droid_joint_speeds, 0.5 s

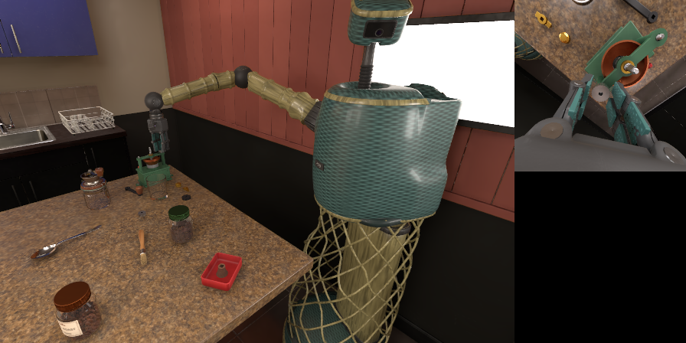R joints 127 61 42 85 109 78 -37, 772 -577 169, 0 0 -100, 78 -62 0, 35. Torso joints 807. Base. Camera 730 838 637, -29 -86 -41, -95 32 0

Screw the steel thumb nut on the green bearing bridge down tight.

[0.01, 0.01, 0.00, 0.01, 0.00, -0.01, 0.00, 1.00, 0.000, 0.000, 0.000, 0.000]
